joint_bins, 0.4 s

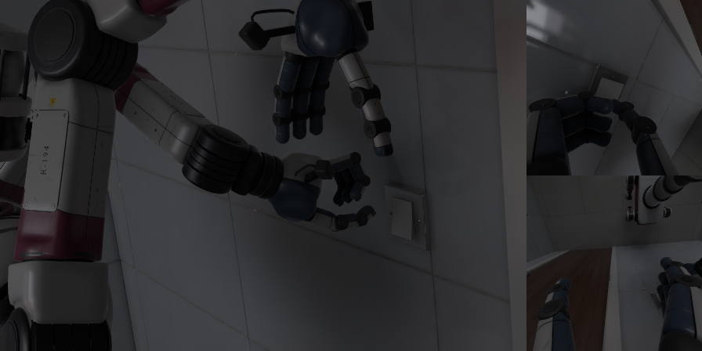R joints 162 -17 -64 79 25 -107 -145, 347 -402 1495, 0 0 -100, 0 100 0, 126, tips 0 -75 145, 23 74 147, 0 74 147, -23 74 147. L joints 143 -13 67 93 -102 -60 127, 523 -194 1321, 85 -18 -49, -53 -29 -80, 0, tips 0 0 146, 23 -11 108, 0 -11 108, -23 -11 108. Torso joints 310. Camera -179 -1155 1694, 48 84 -25, 85 -52 -12

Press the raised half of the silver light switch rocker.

128 128 128 128 128 128 128 255 128 128 128 128 128 128 128 128 128 128 128 128 148 146 139 166 135 120 143 0 128 128 128 128 128 128 128 128 128 128 128 128 128
